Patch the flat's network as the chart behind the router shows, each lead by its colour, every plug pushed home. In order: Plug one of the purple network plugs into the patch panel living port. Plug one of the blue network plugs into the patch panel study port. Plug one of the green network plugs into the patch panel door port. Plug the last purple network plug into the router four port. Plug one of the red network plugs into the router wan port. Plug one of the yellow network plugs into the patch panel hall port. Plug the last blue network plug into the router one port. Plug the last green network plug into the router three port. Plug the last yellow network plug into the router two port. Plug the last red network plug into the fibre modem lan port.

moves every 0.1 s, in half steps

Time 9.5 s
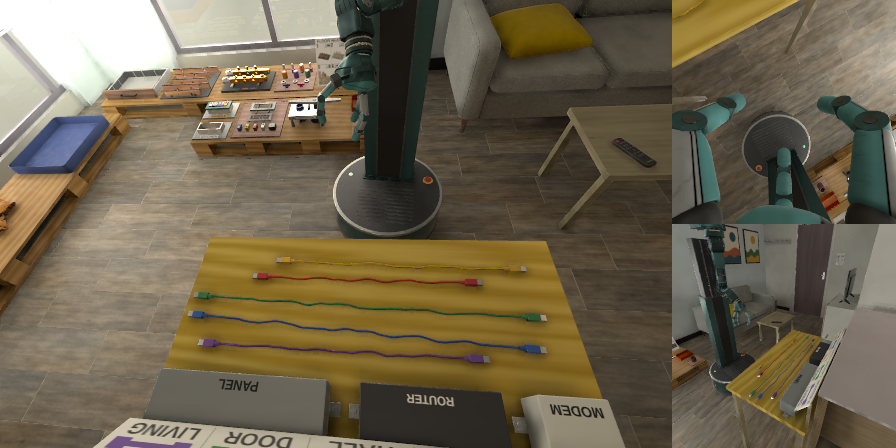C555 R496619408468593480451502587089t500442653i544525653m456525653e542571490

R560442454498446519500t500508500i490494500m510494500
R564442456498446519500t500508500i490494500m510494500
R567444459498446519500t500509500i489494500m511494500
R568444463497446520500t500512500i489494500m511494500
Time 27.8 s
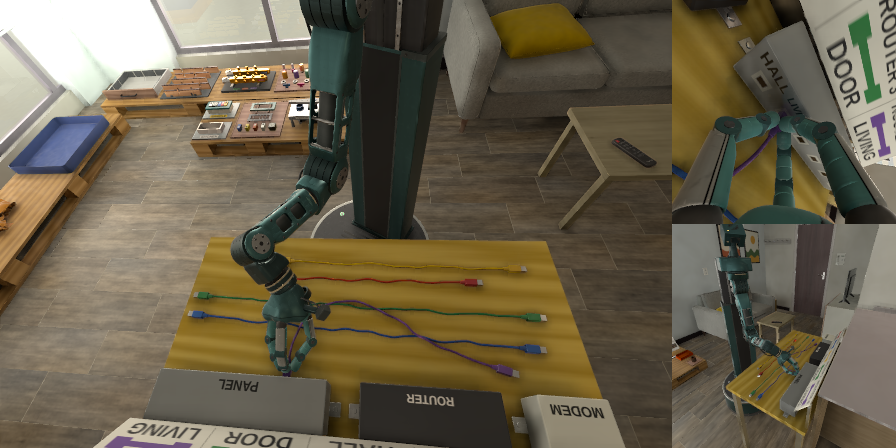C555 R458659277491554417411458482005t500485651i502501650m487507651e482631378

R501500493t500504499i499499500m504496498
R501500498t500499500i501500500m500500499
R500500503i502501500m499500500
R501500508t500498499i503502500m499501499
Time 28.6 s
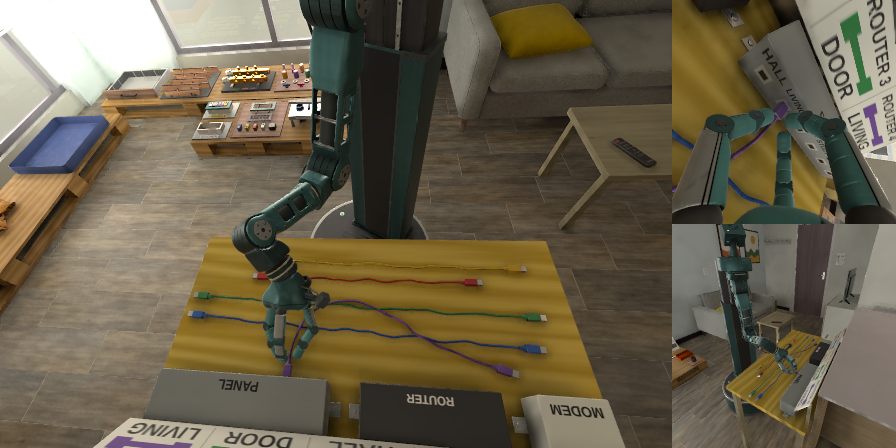C555 R458655283488555417411458485023t500476652i512507651m481511652e483632381

R473462543501534498500t500499501i511506502
R461470538503546500500
R454480532503554500500i503502501
R449488525503558500500
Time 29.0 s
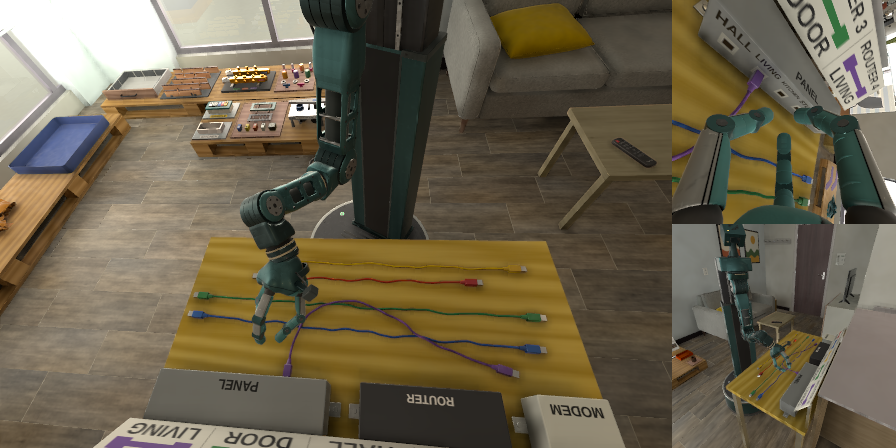C555 R449650291462556427410459515030t500476653i520511652m480512652e487634388

R446494523503558500500
R443498523501558498500
R443500523501558498500
R444506522503558497500
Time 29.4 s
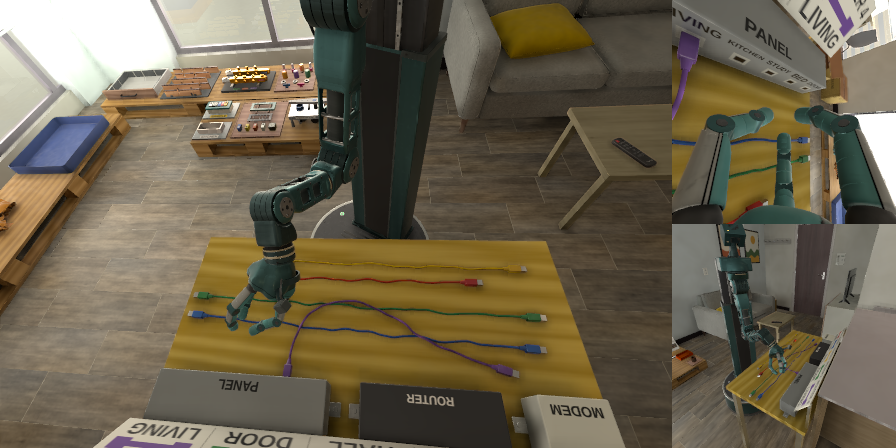C555 R436649297436558450424459550030t500476653i520512652m479512652e489635389

R442510520503558497500
R442512520501558498500
R445514520501558498500
R448516520500558497500
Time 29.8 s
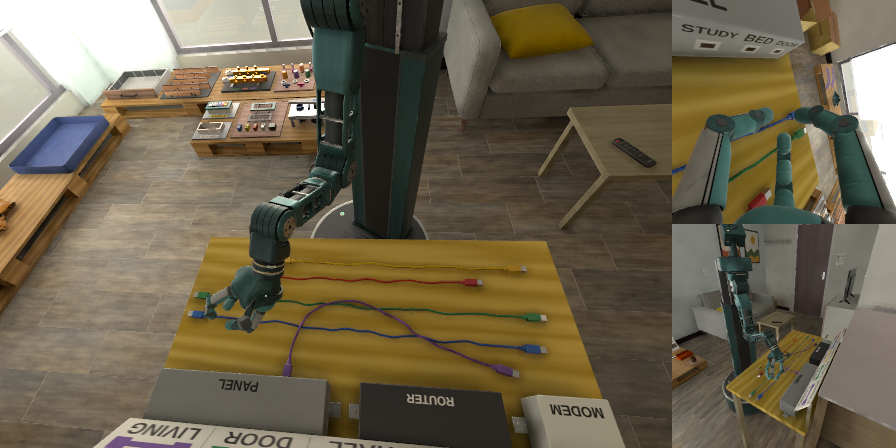C555 R424652302422560481450460576030t500476653i520512652m479512652e487633384

R452520518500554497500
R456520516500548497500
R466520511501538498500
R472518509501526498500
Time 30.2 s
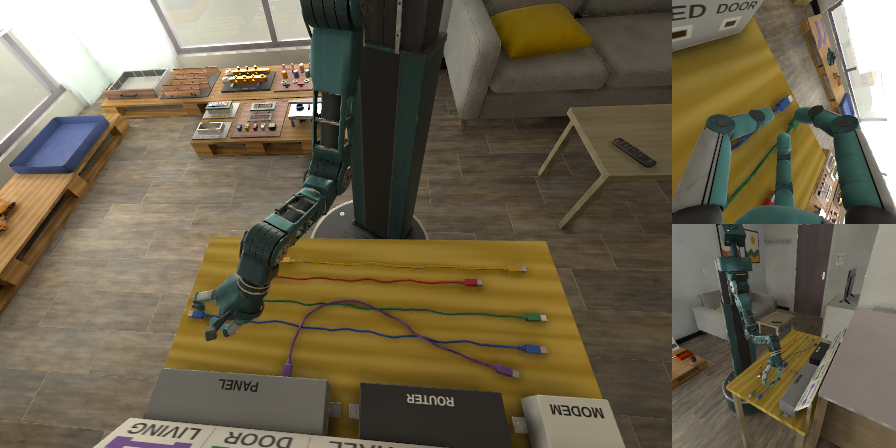C555 R415656306421561506476460588030t500476653i520512652m479512652e484631377

R485512503500514500500
hold
hold
R502500501
R499502502
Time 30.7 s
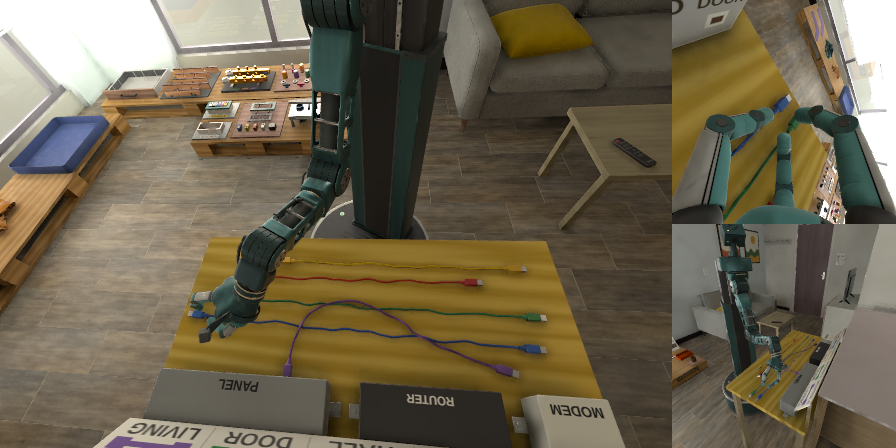C555 R414657306421561509479460589030t500476653i520512652m479512652e483631375

R480506502501502498500
R460510501500504497500
R452516502498506499500
R456524503500508500500
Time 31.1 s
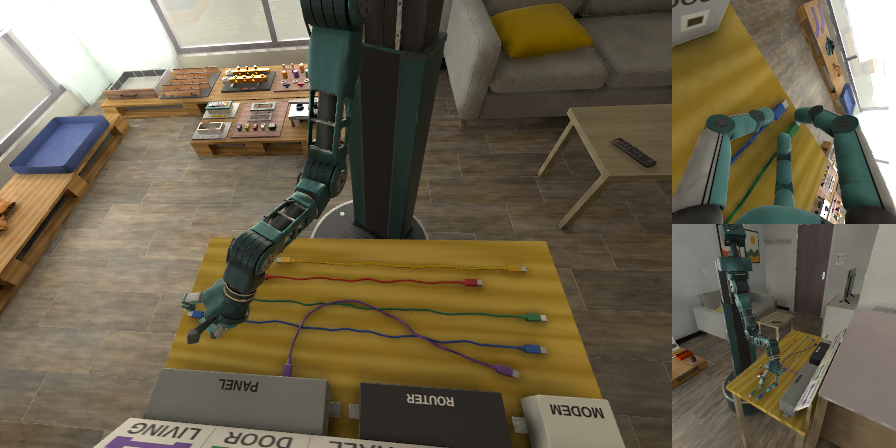C555 R408659307422562511481461590030t500476653i520512652m479512652e480629373

R470530502
R484528500t500503500i498499500m502499500
R496520502t500505500i496498500m504498500
R499510502t500505500
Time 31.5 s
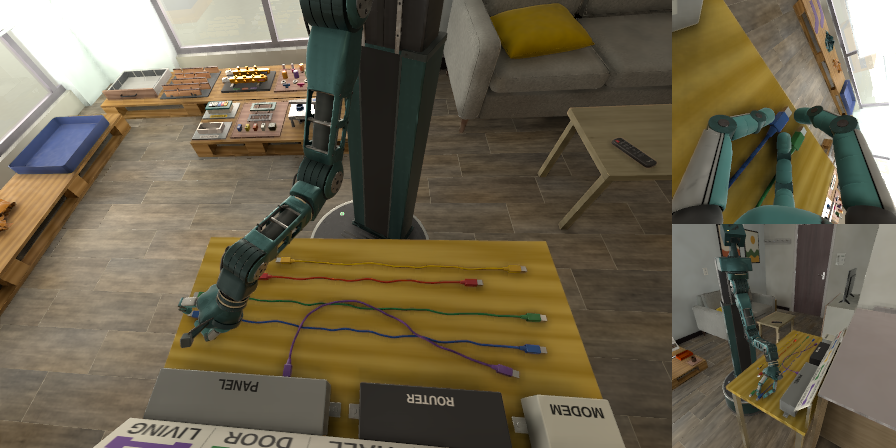C555 R403665307423562513484460590027t500479653i519511652m481511652e479629372

R500504500t500505500i496498500m504498500
R500504500t500505500i496497500m504498500
Rt500505500i496498500m504498500
R502502501i496497500m500500501
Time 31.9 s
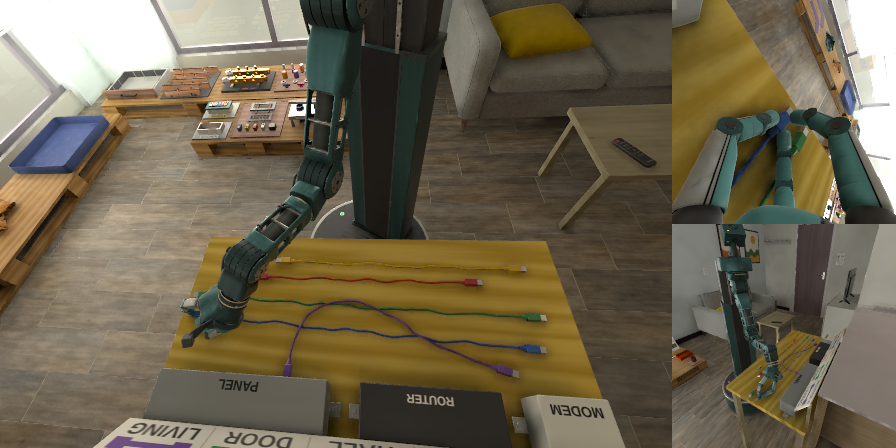C555 R403666307422562513483460590017t500484653i514508653m484509653e479629373

R502502501t500500499i495497500m499500500
hold
Ri495497500
R500502500i495497500
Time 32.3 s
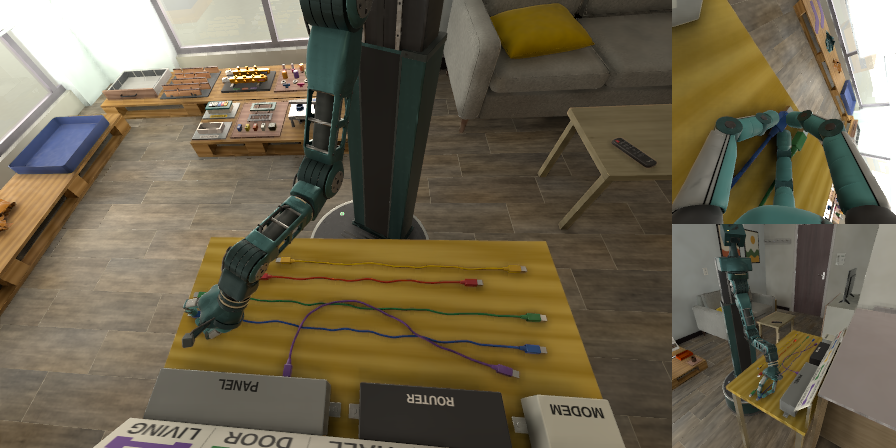C555 R403666308422562513483460590013t500484652i510505653m484509652e479629373

Ri495497500
Rt500501499i498499498m502499499
R501498498500498500500t500506497i493496495m508495496
R504474498500490500500t500510495i489494491m513492493
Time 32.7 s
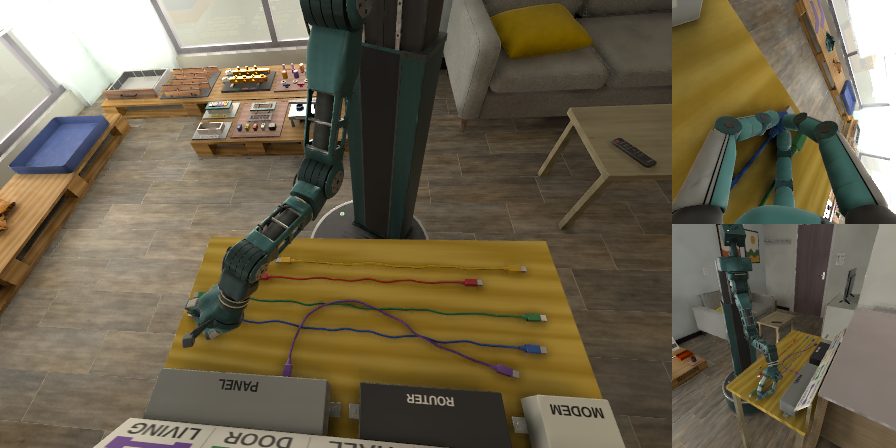C555 R404666308422562513483460590009t500484652i505503651m485509652e479629373

R507448495499478502500i490494494
R513440493499462504500t500508497i496498497m509495495
R520450491499448504500i497498499
R524464489499440504500i497498498m510494495
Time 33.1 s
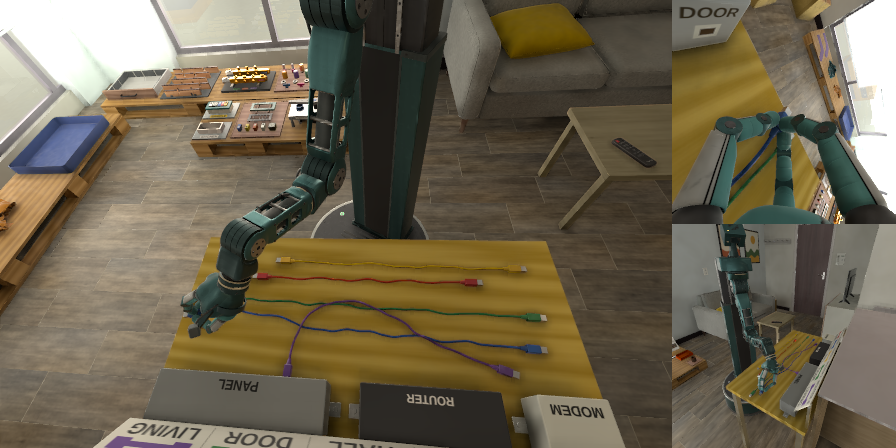C555 R406655305421560492462460583006t500485652i502501649m486508652e480631378

R528472487499438504500t500510496i495497497m511493494
R531482487499438504500t500511495i494496496m513492493
R534486486497438503500t500509495i495497497m511493494
R537492486497438503500t500510495i494496496m513492493
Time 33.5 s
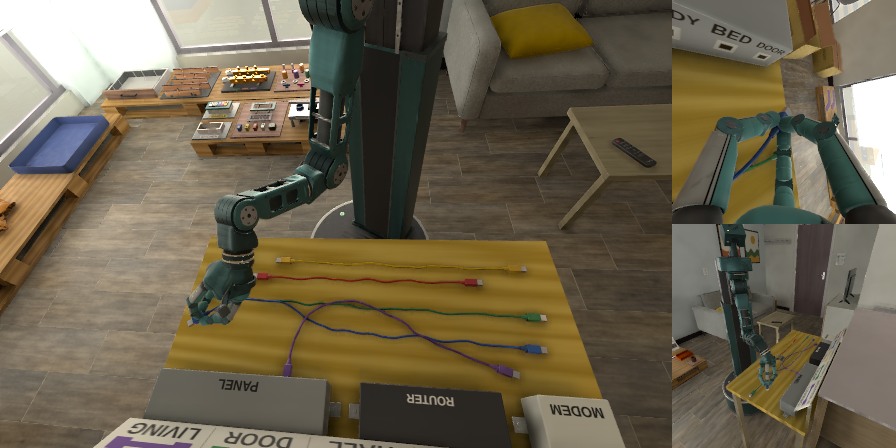C555 R413651302430558458430459559005t500485652i502501649m486508652e481633384

R538494484496436505500t500511494i493496495m513491492
R538500484496438505500m513491492
R539504483496438502500m513491492
R540508479496438502500i494496496m513491493
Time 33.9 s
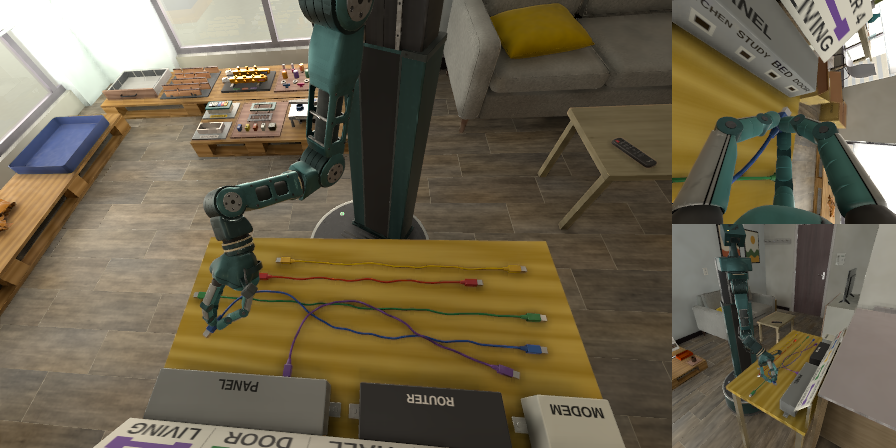C555 R422651298455555430412458524005t500486652i502501649m486508651e478632385

R542512477496438502500m513490492
R538516474496442502500i494496496m513490492
R532522469497448500500i494496496m513490492
R526530462497466500500i494496496m513490492
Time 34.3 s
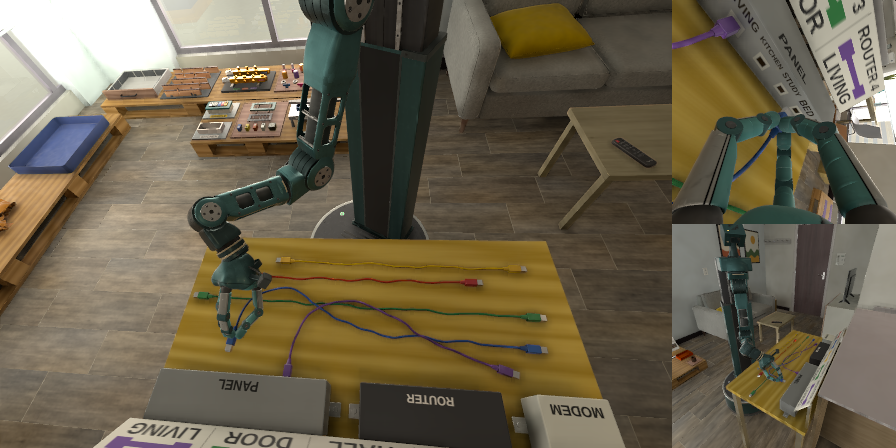C555 R431654292487552416410457488005t500486652i502501649m486508652e472629381

R518532458t500508496i499499499m508492495
R511524473500496500500i499499499m508492495
R503508490t500509495i497498498m510491494
Rt500508496i498498499m508492495
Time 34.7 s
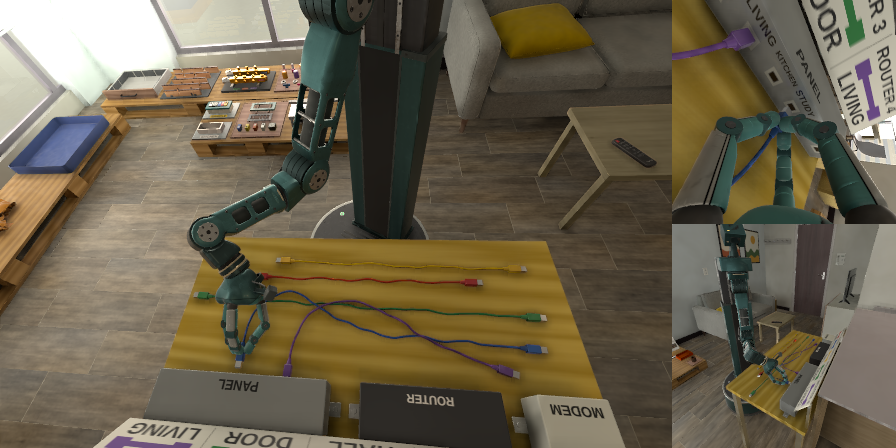C555 R434658286493551414411457482005t500485652i502501649m486508652e470628377

Ri499498499m508492495
Rm508492495
R498502493503504500500m508492495
R496502486504504501500m508492495
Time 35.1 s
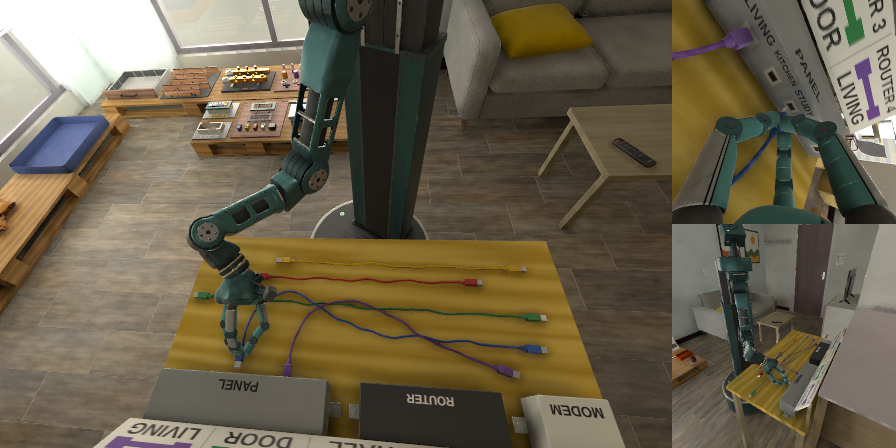C555 R433659285492552415411458482006t500485652i502501649m486508652e470628377

R494502485i499499500m508492495
R496504489i499499500m508491495
R498504490i499499500m508491495
R498502490i499499499m508491495
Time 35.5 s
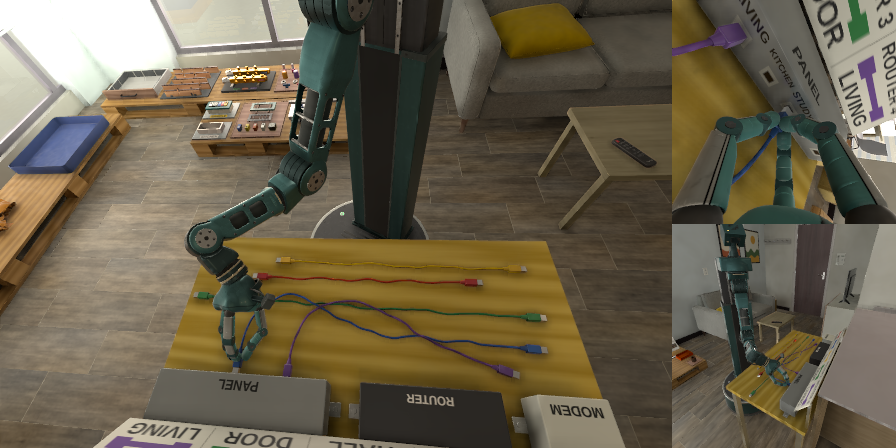C555 R432659283491553416411458483006t500485652i502501650m486508652e469627375

R498500490m508491495
R499500492i500499500m508491495
Rt499509496i500499500m508491495
R501498496i500499500m508491495
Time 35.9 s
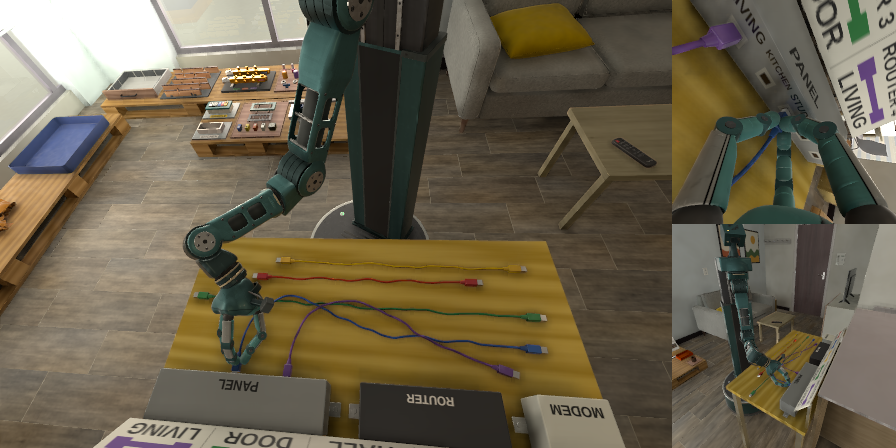C555 R432659281491553416411458483006t500485652i502501650m486508652e468626374

Ri500499500m508491495
Ri500499500m508491495
Ri499498499m509490494
Ri500499500m508491495
R500500497t499510495i498498499m510490493
R499500494t499512494i496496498m512488492
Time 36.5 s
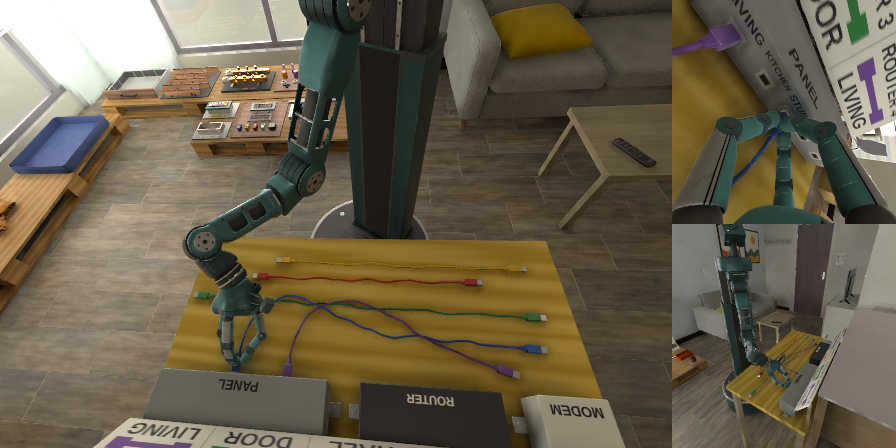C555 R432659281491553416411458483005t500485652i502501650m486508652e468626373

R499500489t499514493i493495496m514486490
R498500486t499515492i492494494m516485489
R498500483t499517490i490493492m518484487
R498502483i490493493m518484487
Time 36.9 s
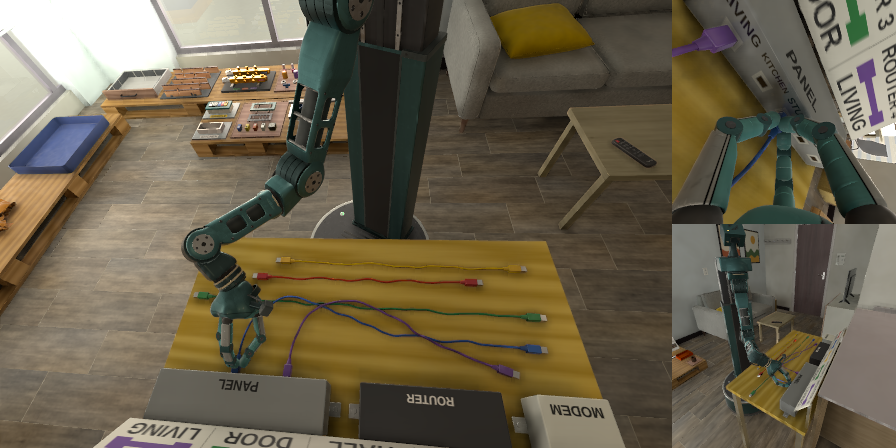C555 R432659279491553416411458482004t500486651i501501649m486508651e467625372

R498502483t499517491i491493493m518484487
Rt499517491i491494494m518484487
Rt499517491i492494494m518484487
Rt499517490i492494494m518484487
Rt499517490i492494494m518484487
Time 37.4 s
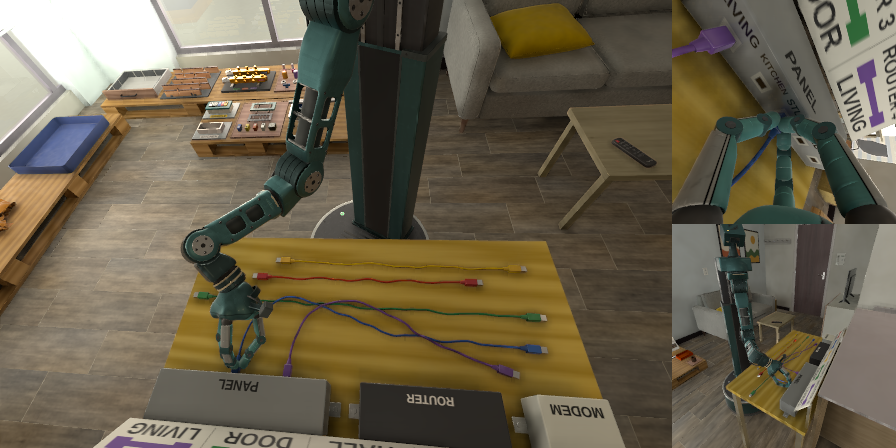C555 R432659279491553416411458482004t500486651i501501649m487508651e467625372

Rt499517490i492494494m518484487
R498500496t499517491i492494495m518484487
R499500504t499517491i492494495m517484487
R501500506t499517491i492494494m517483487
R501500506t499518490i492494494m517483487
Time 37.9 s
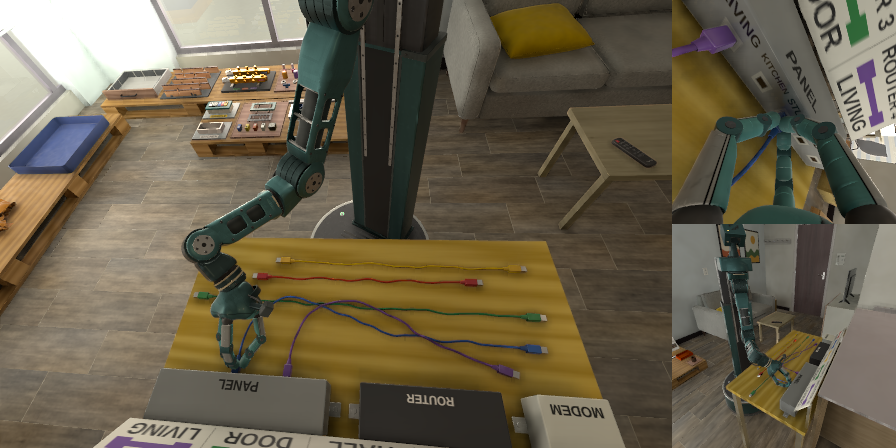C555 R432659279491553416411457483004t500486651i502501650m487508651e468625373

R500500497t499513493i499498499m512487492
R500500490t499511495i498498499m510490494
R499500494500502500500t500504498i499499500m504496498
R500500500t500499500i501500500m500500499
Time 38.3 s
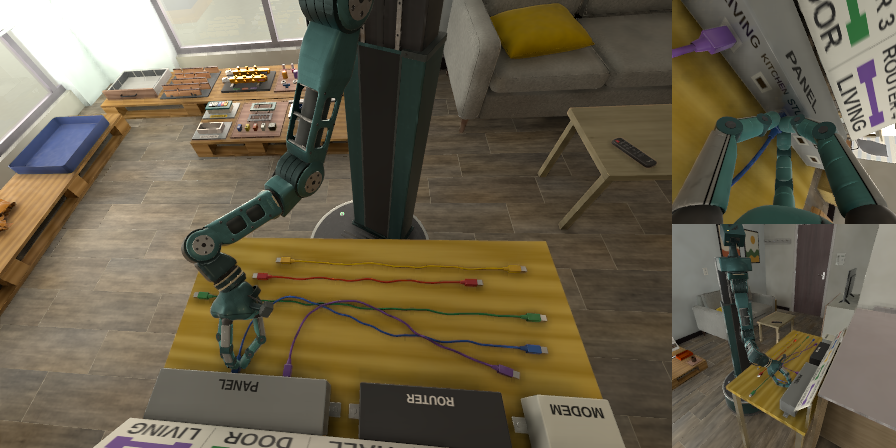C555 R432659279491553416411458483005t500485652i502501650m486508652e467625372

R499500504t500499500i501501500m499500500
R500500510t500499500i502501500m499501500
R502494517t500498499i503502500m499501499
R503486525t500494500i507504501m495503500
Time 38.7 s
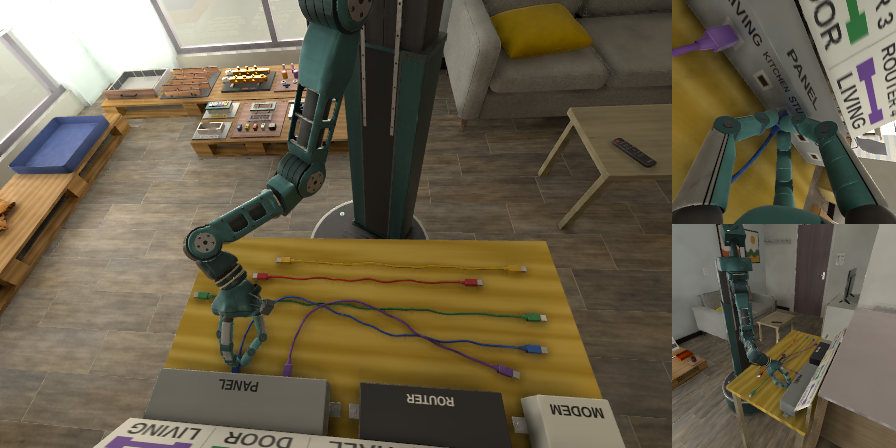C555 R432659281491553416411457483009t500483652i503502649m484509652e468626374

R501472537500508500500t500492500i515509502m493504500
R496464546500518500500t500495501i514508502m495503501
R492464548503534500500i511506502m499501501
R488470547504548498500
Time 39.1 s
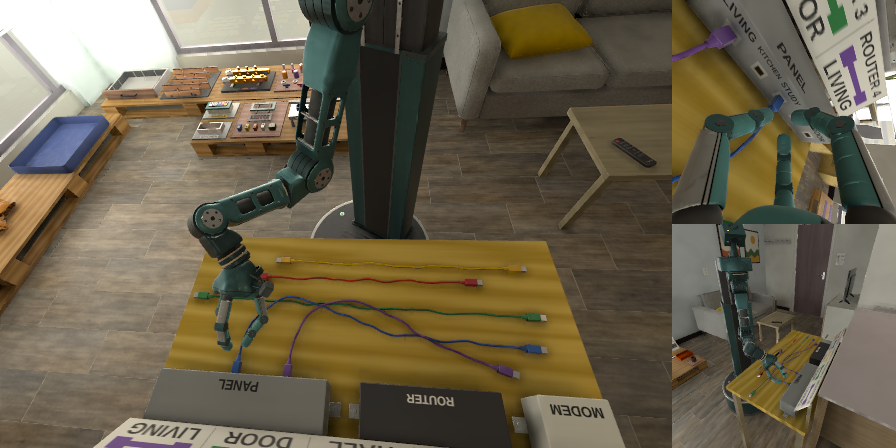C555 R431652290480554418410458495029t500476652i517510651m479512652e473630380

R487478541504556498500i503502501
R484488539503560500500
R482494535503560500500
R480498535504560498500
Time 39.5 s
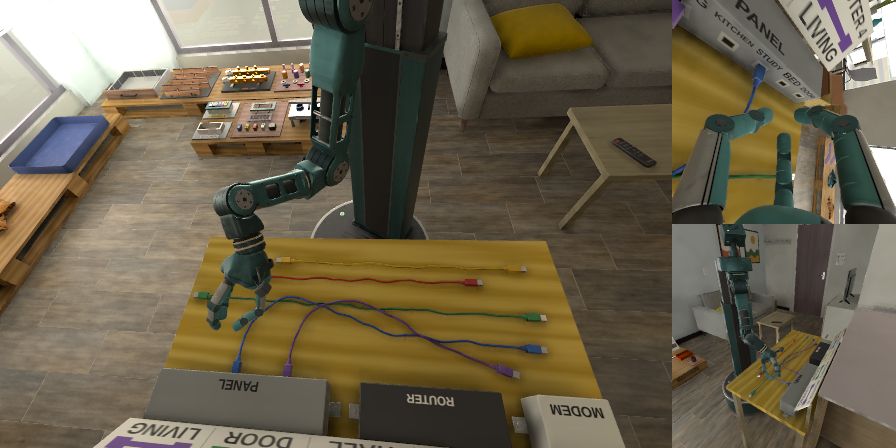C555 R427649299449556435415458531030t500476652i520512652m479512652e483634387

R481502533503560497500
R481506533503560497500
R481510533501560498500
R479512532501560498500
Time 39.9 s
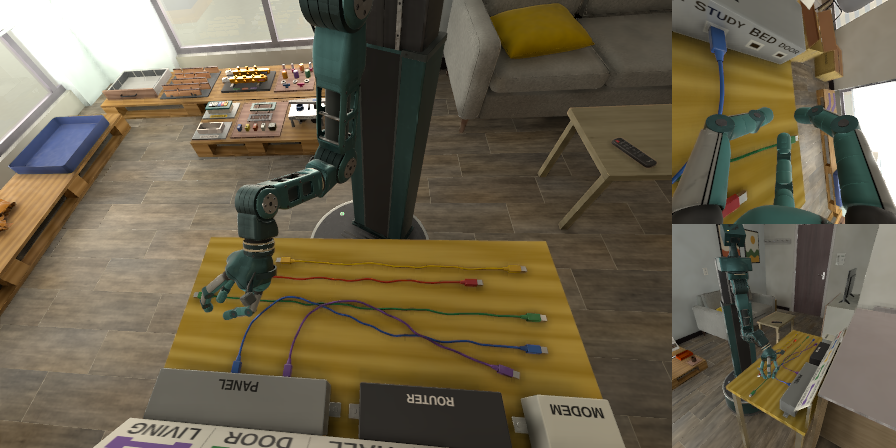C555 R422650307428558463435459563030t500476652i520512652m480512652e487635389

R479516532501560496500
R478516531501560496500
R477520528501556496500
R478520524500550497500
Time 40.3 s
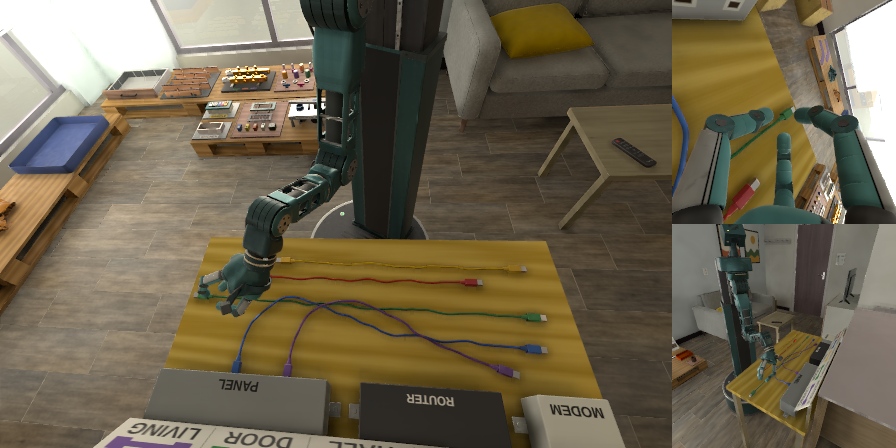C555 R418654314420561496465460584030t500476652i520512652m480512652e487634386

R479520517500540497500
R483520512501528498500
R489512507500516500500
hold
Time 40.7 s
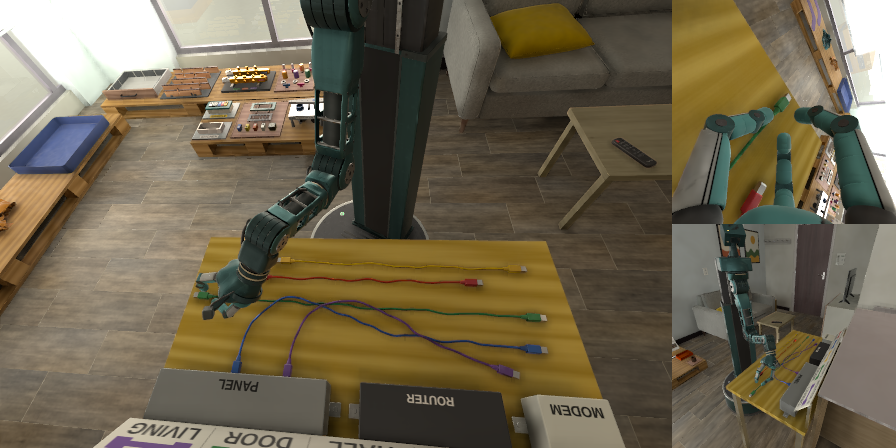C555 R414657317422561514484460590030t500476652i520512652m480512652e486633382

R500500500
hold
R497500500
R480504502500498500500
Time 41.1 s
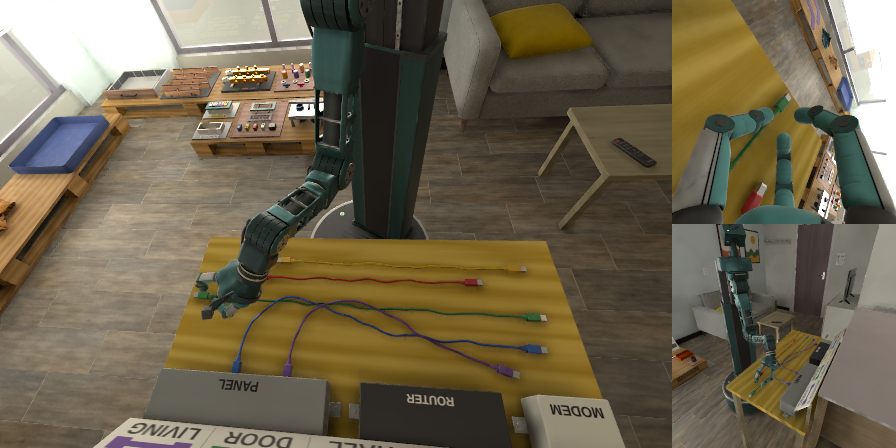C555 R414657317422561514484460590030t500476652i520512652m480512652e486633382

R461508504500496500500
R454518506
R457526506498496499500
R472530506
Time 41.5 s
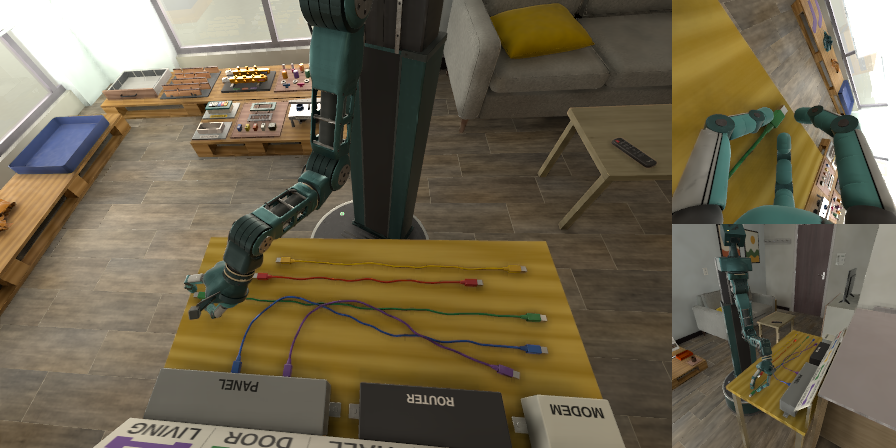C555 R405662319422562511482460590030t500476652i520512652m480512652e483632382

R487528503t500503500i498499500m502499500
R497520500t500505500i496498500m504498500
R500510500t500505500m504498500
R500504500t500505500i496498500m504498500
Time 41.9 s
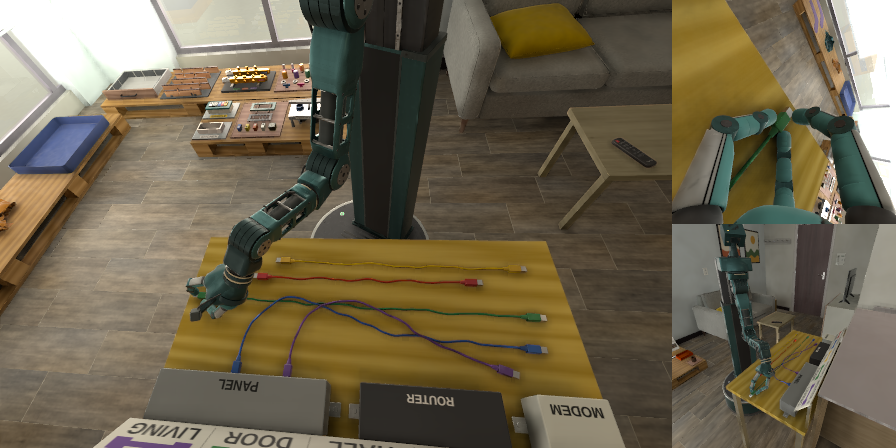C555 R404665319422562511482461590022t500481652i517510652m483510652e483632382

R500502500t500505500i496498500m504497500
R500502500t500505500i496498500m504497500
R500502500t500503500i496497500m502499500
R500502500t500499500i496497500m500500499
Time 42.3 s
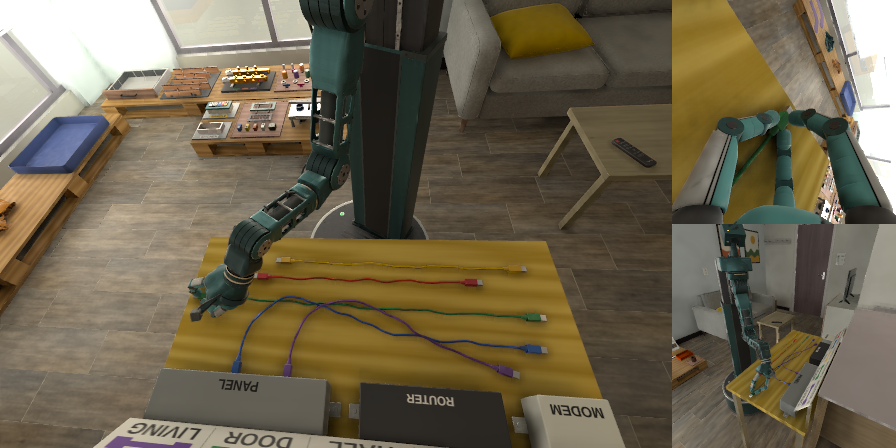C555 R404665319422562511482461590015t500484653i513507653m485509653e483633382

Ri496497500
Ri495497500
R500502500i495497500
Ri495497500
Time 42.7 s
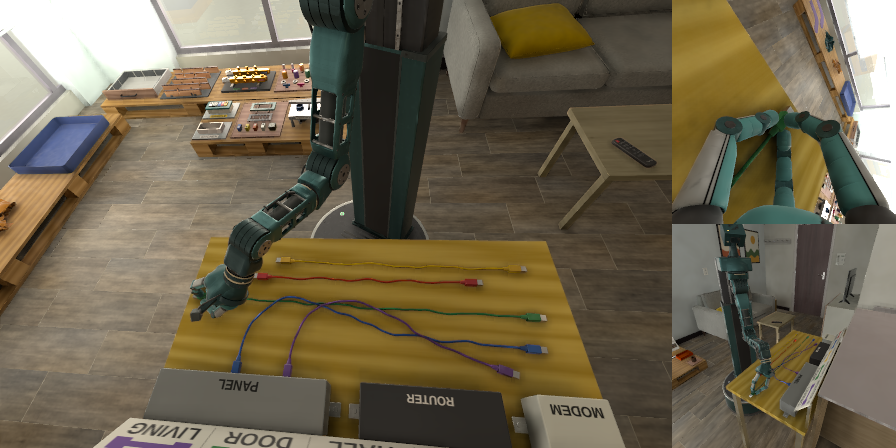C555 R404666319422562511482461590012t500484653i507504653m484509652e483633382

Rt500502499i498499498m502499499
R500498500500498500500t500507497i493496495m508496496
R501474496502488501500t500511495i489494492m513493493
R500450490500478503500m512493494
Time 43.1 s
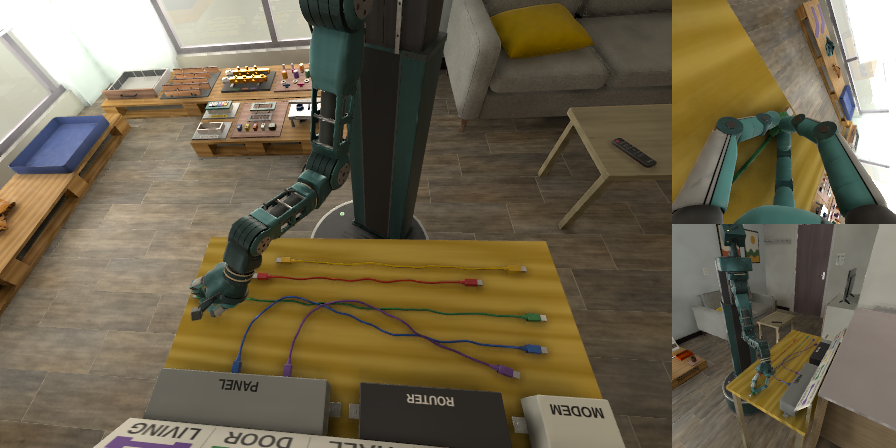C555 R404662318421561507477460589005t500485652i502501649m486508651e483633383

R501444486500462503500t500508496i496498497m510494495
R502454481500448503500i497498498
R502466476499440504500
R501476473499440504500m509494496
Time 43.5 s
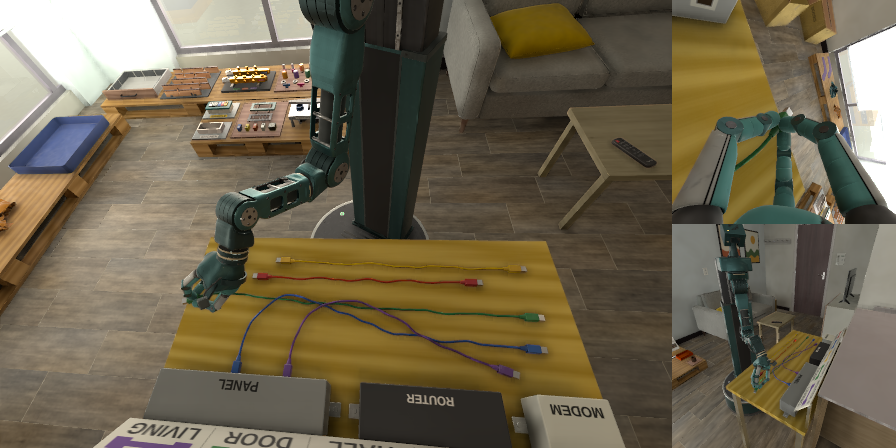C555 R405654313423559477447459575005t500485652i502501649m486508651e482633386

R501482473499438504500
R501486473497438503500t500509496i495497497m511493494
R501492473496438505500t500510495i494497496m512492493
R501494470496440505500t500511495i492496495m514491492
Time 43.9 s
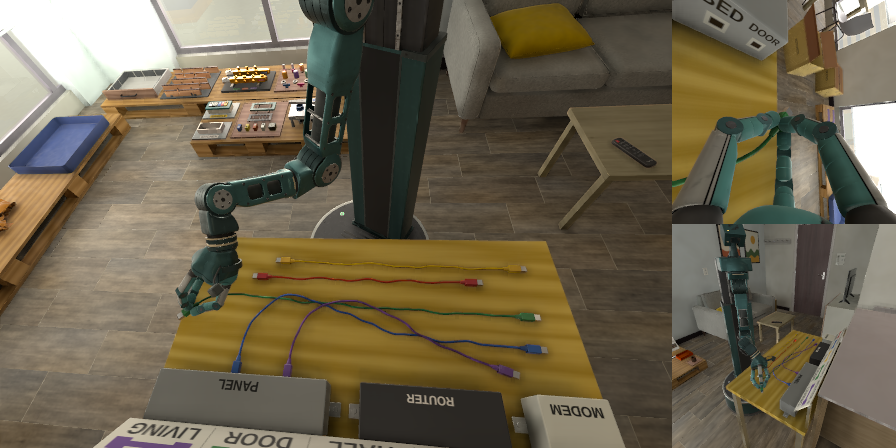C555 R405651306438556445421458546005t500486652i502501649m486508651e477632386

R501500470496440502500t500509496i495497497m511493494
R499502469496438502500t500508496i496498498m510493495
R501506467496438502500t500509496i495497497m511493494
R502510466496440502500t500511495i494497496m512492493
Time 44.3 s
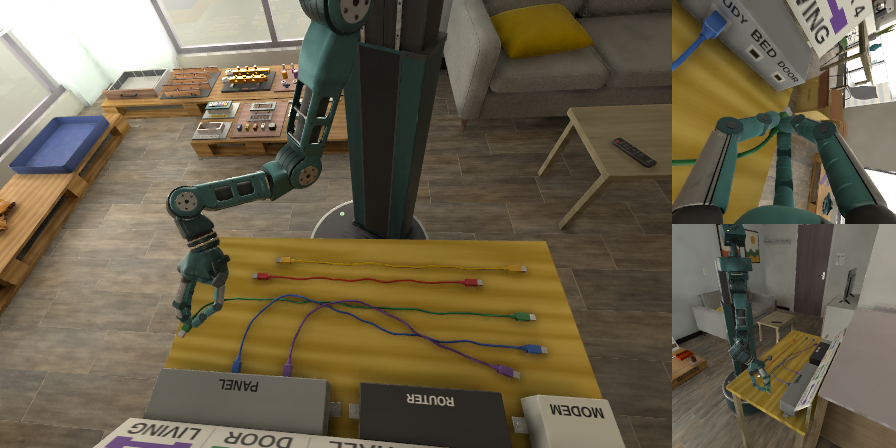C555 R406652299467553422410458509005t500485652i502501649m486508652e465628382

R500514464497442500500t500511494i493496495m513491492
R499520463497450500500m513491492
R501526457499468502500m513491492
R502532456500484500500m513491492
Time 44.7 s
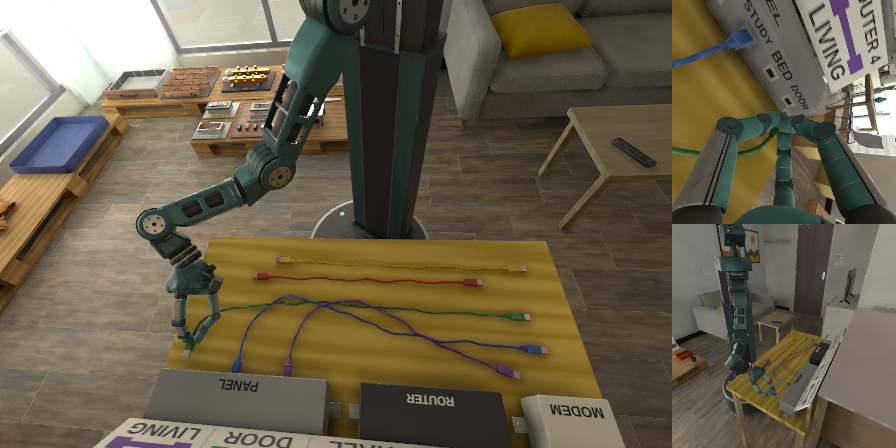C555 R407656290492552415411457483005t500486652i501501649m486508651e452618374

R503522471m513491493
R500508490m513491493
Rm513491493
Rm513490492
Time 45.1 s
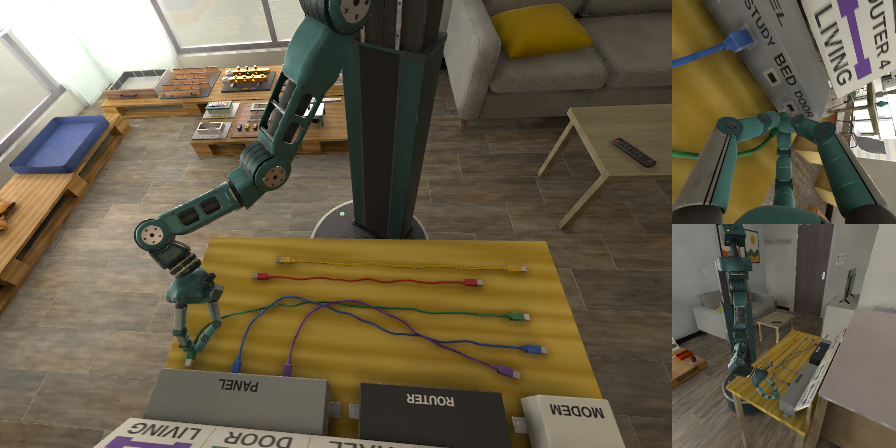C555 R407658288493552415411458481005t500486652i501501649m486508652e450615371

Ri494497496m513490492
R497502495502500501500m513490492
R494504488m513490492
R494504485500500503500m513490492
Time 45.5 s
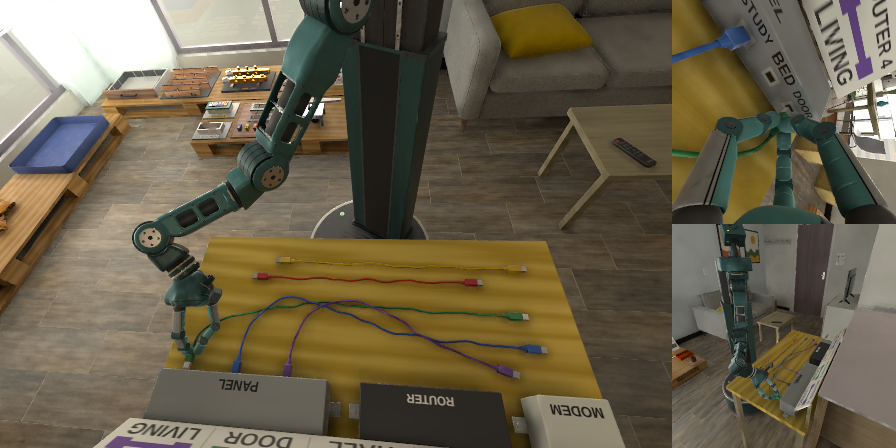C555 R406659286493552415412457481005t500486652i501501649m486508651e449614370

R496504489m513490492
R496504492m513490492
R496502492t499509496i496498498m510491494
R498500490t499508496i499499499m508492494
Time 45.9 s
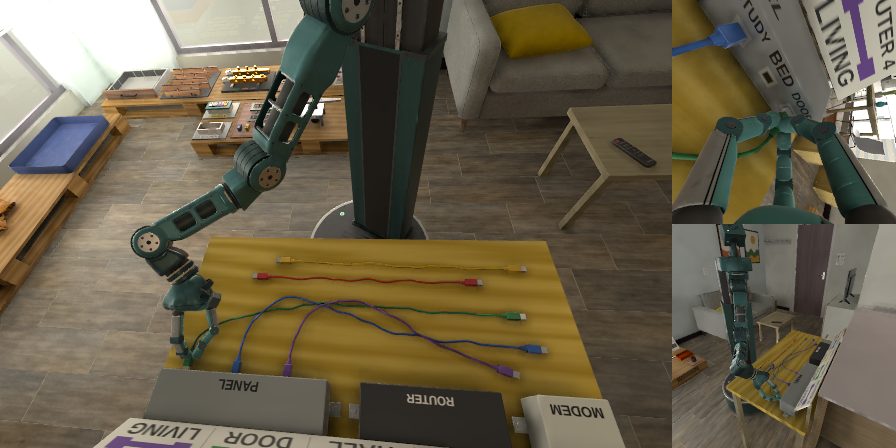C555 R406659285492552415412457481005t500485652i502501649m486508652e448612368

R499500492m509492494
R499500492t499509496i498499499m509491494
Rt499510495i496498497m511490493
Rt499511495i494497497m512490493
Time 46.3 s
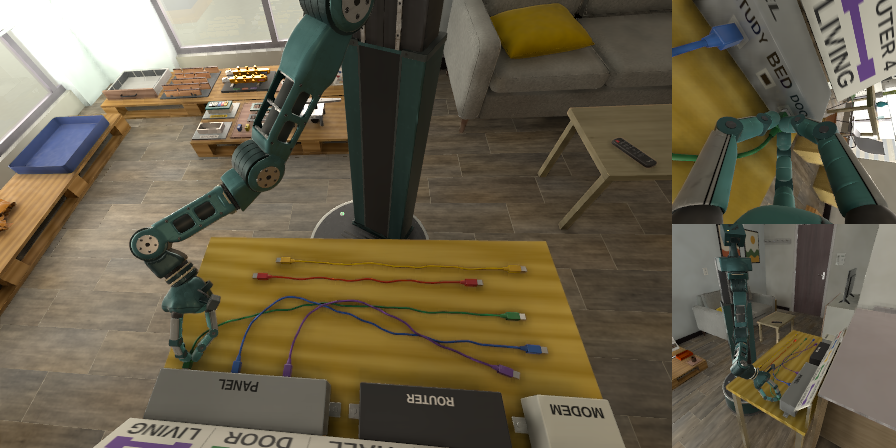C555 R406659284492552415412457481005t500485652i502501649m486508651e448612367

R500498497t499512494i494497496m512489492
Rt499512494m512489492
R500500497t499511494m512489492
Rt499513493i492496494m514487490
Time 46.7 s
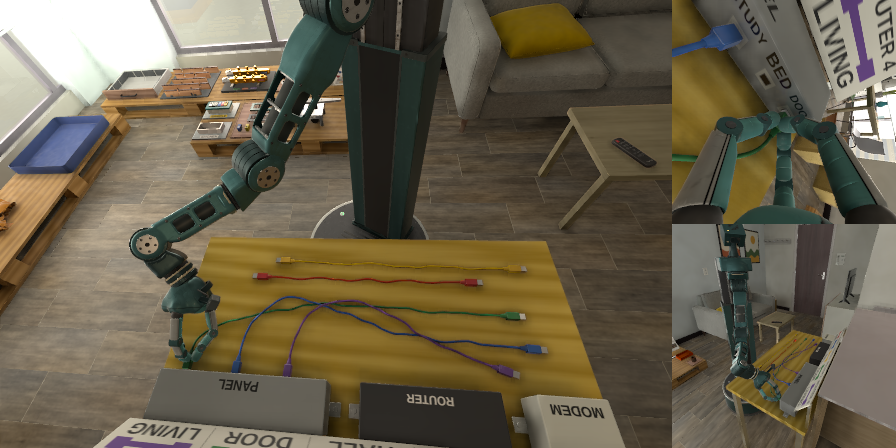C555 R406659283492552415412457481005t500486652i501501649m486508651e448612367

R499500492t499516492i489494492m518486488
R500500487t499516491i488494492m518485487
R500500484t499516491m518485487
R498500483t499516491m518485487
